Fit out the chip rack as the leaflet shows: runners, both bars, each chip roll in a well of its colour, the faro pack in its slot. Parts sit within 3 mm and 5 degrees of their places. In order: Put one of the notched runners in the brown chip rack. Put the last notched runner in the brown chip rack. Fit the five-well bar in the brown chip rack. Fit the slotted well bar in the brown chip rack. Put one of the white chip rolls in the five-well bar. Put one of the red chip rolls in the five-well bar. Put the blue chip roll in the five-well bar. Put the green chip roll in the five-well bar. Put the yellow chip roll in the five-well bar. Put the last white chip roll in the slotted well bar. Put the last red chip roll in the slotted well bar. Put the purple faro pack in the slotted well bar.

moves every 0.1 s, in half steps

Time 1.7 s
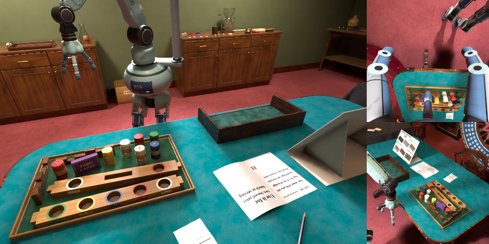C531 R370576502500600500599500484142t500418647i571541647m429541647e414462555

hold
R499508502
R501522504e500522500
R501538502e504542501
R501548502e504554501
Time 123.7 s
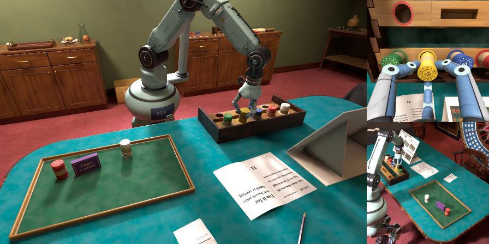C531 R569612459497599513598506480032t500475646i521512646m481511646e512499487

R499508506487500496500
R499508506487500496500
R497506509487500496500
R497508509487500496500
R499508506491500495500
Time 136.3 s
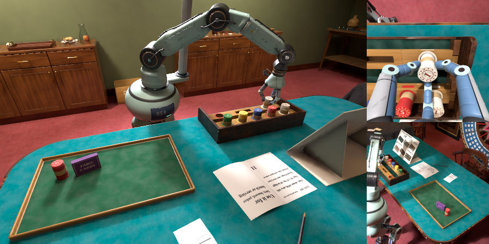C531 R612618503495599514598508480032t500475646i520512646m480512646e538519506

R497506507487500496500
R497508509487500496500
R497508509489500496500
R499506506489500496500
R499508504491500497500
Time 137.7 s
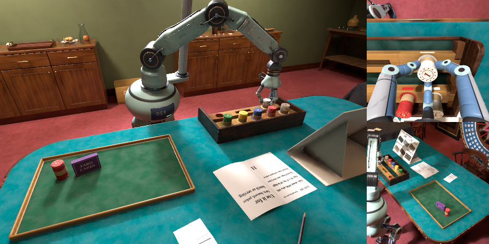C531 R611622505500600501598500479032t500475646i520513646m480512646e537515510

Rt500497500i502501500m498501500
R500500500t500495500i504502500m496502500
Rt500491500i508505500m491505500
Ri508504500
Rt500496500m494503500
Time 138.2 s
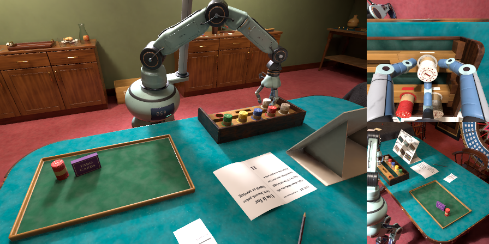C531 R611622505500600501598501479052t500465646i529517646m471517646e537515510

R500498500m498501500
R500480500i501500500
R500458500
R491448495
R482450489
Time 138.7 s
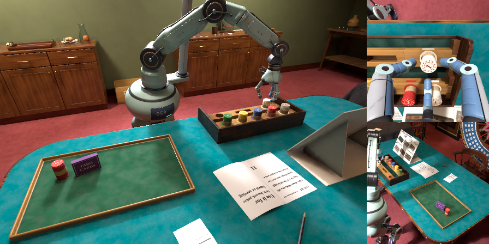C531 R610613505500600501598500480054t500465646i531518646m470518646e534511511

R456456477
R429464463
R407476451
R393488443
R389496440
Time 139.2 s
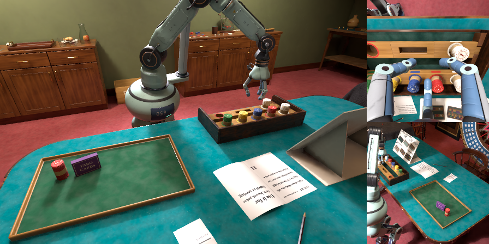C531 R587606492500600501598500480054t500465646i531518646m470518646e519496506

R386500438
R387500440
R385500440
R385500440
R385500440
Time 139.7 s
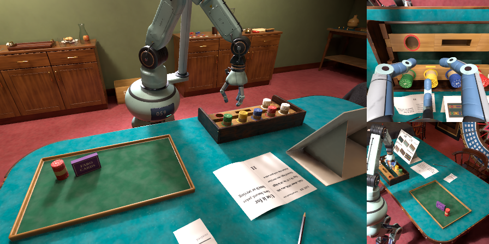C531 R559606477501600501598500480054t500465646i531518646m470518646e500485501

R387498440
R387498440498500502500
R387500440
R387500440
R386500438
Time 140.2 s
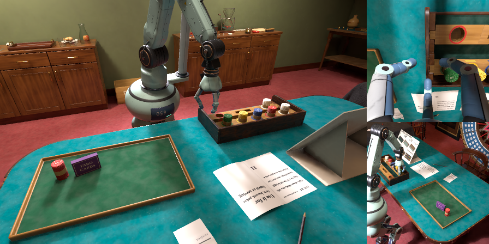C531 R525606459501600501598500480054t500465646i531518646m470518646e485479499

R386500438
R387500440
R387500440
R386500438
R384502438
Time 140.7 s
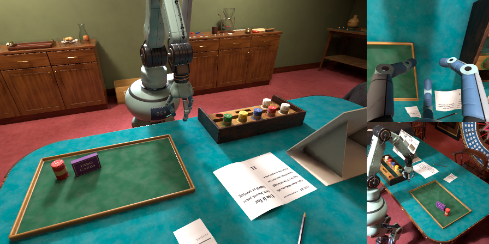C531 R494606443501600501598499480054t500465646i531518646m470518646e476478497

R386502438
R384500436
R384500436
R384502438
R386502438
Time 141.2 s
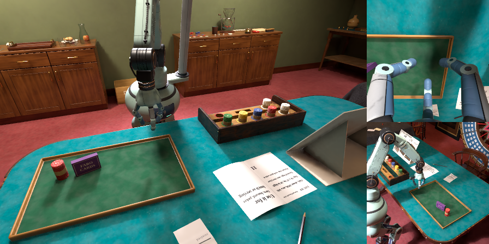C531 R463607426501600501598500480054t500465646i531518646m470518646e468481487

R384500436
R384500436
R384502436
R384502436
R384502438
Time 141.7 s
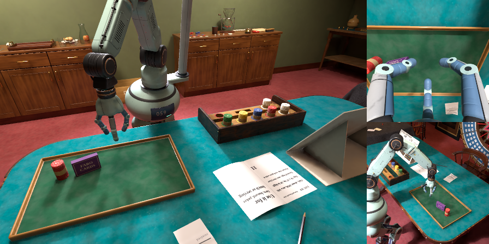C531 R432606409500600501598500480054t500465646i531518646m470518646e456489475

R384502438
R386502438
R384502436
R384502438
R395504444
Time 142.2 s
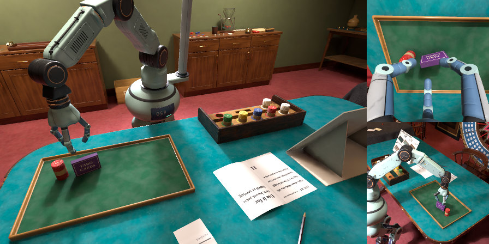C531 R401607393500600501598500480054t500465646i531518646m470518646e439504462

R411504452
R438508466
R464512482
R484508490498500500500
hold
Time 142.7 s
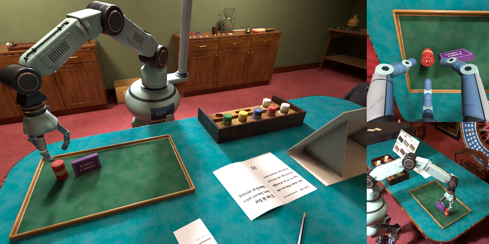C531 R389608386500600500598500480054t500465646i531518646m470518646e430515456

hold
hold
R500524498
R502546498
R502556498
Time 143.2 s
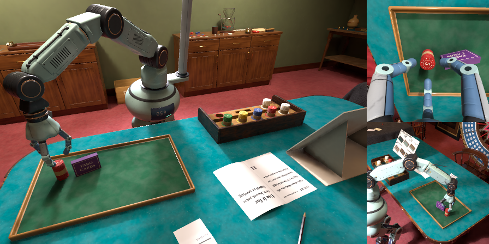C531 R389615386500600500598500480054t500465646i531518646m470518646e429517455

R500554498
R500546500
R500532500
R500516500
hold
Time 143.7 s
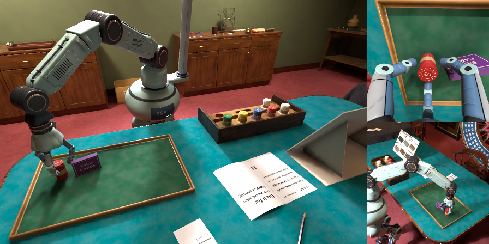C531 R389624386500600500598500480054t500465646i531518646m470518646e428522453

hold
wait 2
Rt500504500i496498500m504498500
hold
hold
Rt500503500i496498500m504498500
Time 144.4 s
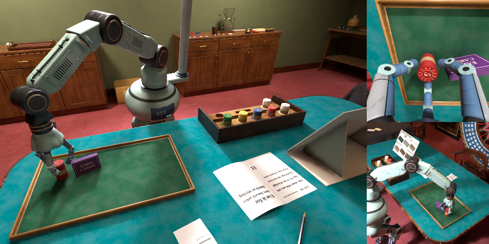C531 R389624386500600500598500480047t500469646i527516646m473516646e428522453

Rt500503500i496498500m504498500
Rt500503500
Rt500503500i496498500m503498500
Rt500503501i496498501m503498501
Rt500503500i496498500m503498500
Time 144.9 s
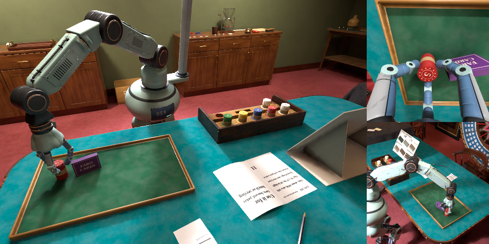C531 R389624386500600500598500480037t500473647i523513647m478513647e428522453

Rt500498500i501500500m504498500
Rt500504498i494496497m506496497
Rt500514495i482489491m517490492
Rt500519493i476487488m522487488
hold
Ri478487488
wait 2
R500472500
R502442500
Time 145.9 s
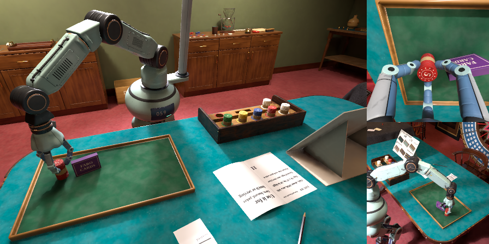C531 R389623386500600500598500480033t500474646i521512646m480512646e428521453

R507426503t500518492i477486487m522488487
R516426510
R536434522t500520491i475485485m525486485
R559446535502500502500t500523489i472483482m527485483
R585464549504500501500t500524488i470483481m528484482
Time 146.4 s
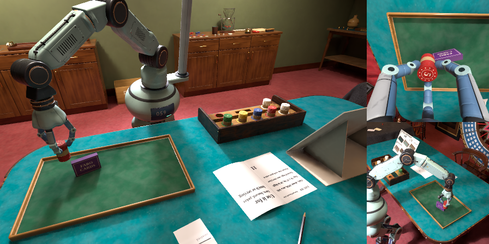C531 R397604391499600500598501480032t500474646i521512646m480512646e435507460

R603478560
R612490566504500501500t500523489
R615496568506500501500
R615498568
R613498568504500499500
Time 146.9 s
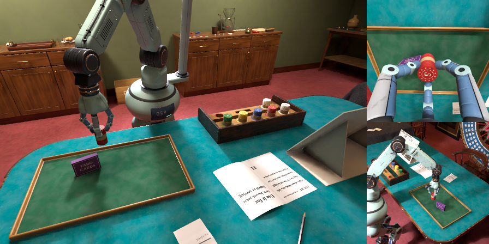C531 R423602407498600503598503480032t500475646i521513646m480512646e453490474

R613498568504500499500
R615498568506500499500
R615498568506500499500
R617498568506500501500
R615498568
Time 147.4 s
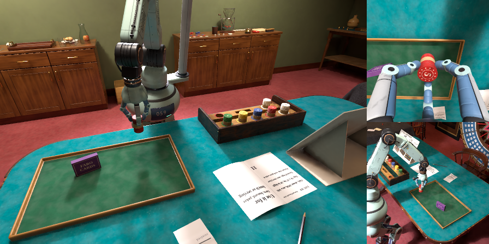C531 R457601428496600506598505480032t500475646i521513646m480512646e466481488

R615498568504500499500
R615498568504500499500
R614498566506500499500
R614500566
R617500568504500499500
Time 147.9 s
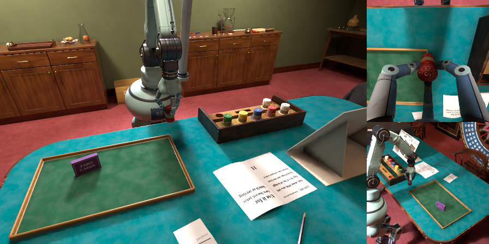C531 R487601446495599509598506480032t500475646i521513646m480512646e473477499

R617498568506500499500
R616498566
R614498566504500499500
R617500568506500499500
R617500568
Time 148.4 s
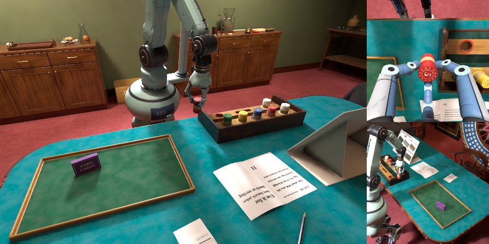C531 R515601463494599512598508480032t500475646i521513646m480512646e480477502

R614504566506500499500
R606512561
R592522554
R565534536504500497500
R538542520
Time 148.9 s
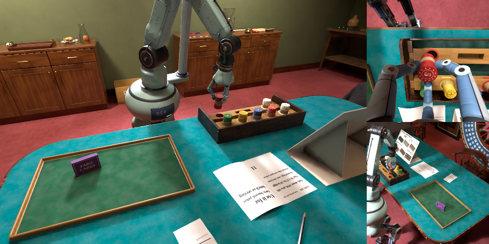C531 R542604480493599515598509481032t500475646i521513646m480512646e493482500

R515546508
R506542501
R502526500
hold
hold
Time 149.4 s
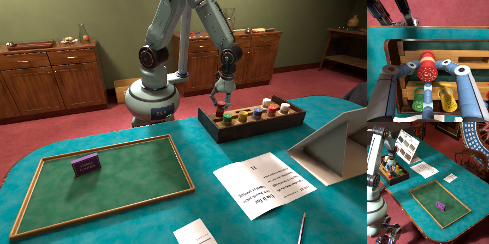C531 R545614482494599516598509481032t500475646i521513646m480512646e499486497

hold
R500502498
R498506498499502496500
R498506498
R500506498
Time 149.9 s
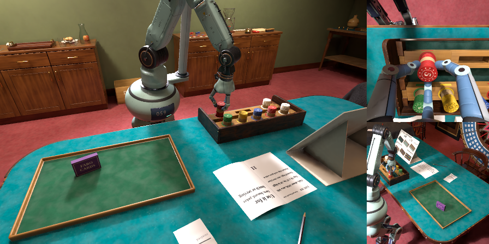C531 R545615481496599516598507480032t500475646i521513646m480512646e499486497

R501506496502500500500
R503502491
R502500489
R501504496498500498500
R500508500496500499500
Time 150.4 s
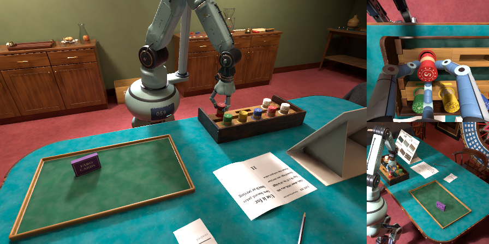C531 R546616480497599516598507480032t500475646i521512646m481512646e500487496

R498512502494500499500i471482481m527485483
R499512504491500497500
R497508509487500496500
R497506509487500496500
R497506509487500496500
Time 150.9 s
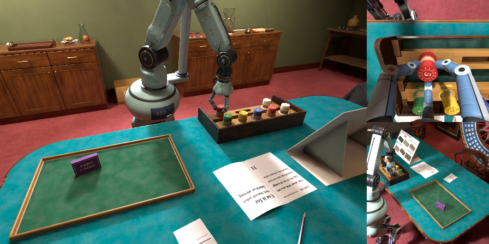C531 R545619482499600507598502480032t500475646i521512646m481512646e500486497

R497506509489500496500
R497508507491500497500
R499510504493500497500
R501508504496500499500
R500504502
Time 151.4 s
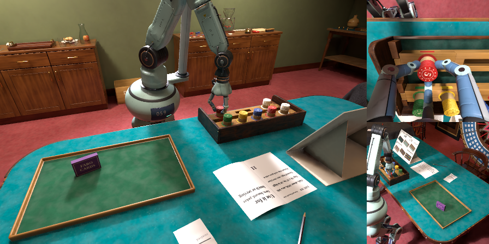C531 R545622483502600500598498480032t500475646i521512646m481512646e500486499

hold
hold
R500496500t500522490i472485484m524485486
Rt500510496i487493494m511493495
Rt500499500i501500500m500501500
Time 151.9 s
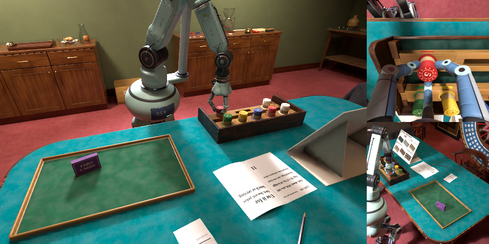C531 R545621483502600500598499480033t500474646i521513646m480512646e500486499

Rt500497500i503501500m498501500
Rt500496500i504502500m497502500
Rt500492500i507504500m491505500
Rt500492500i507504500m491505500
Rt500497500i504502500m494502500
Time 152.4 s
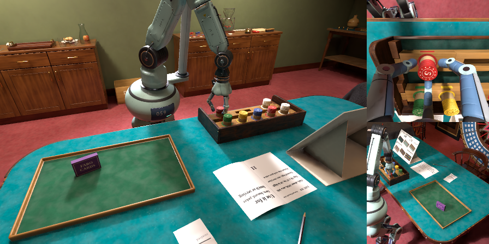C531 R545621483502600500598499480052t500465646i529517646m472517646e500486499

R500484500t500497500i504502500m495502500
R498466500t500498501
R487458494500502500500
R473460484500504500500
R447470464500508500500
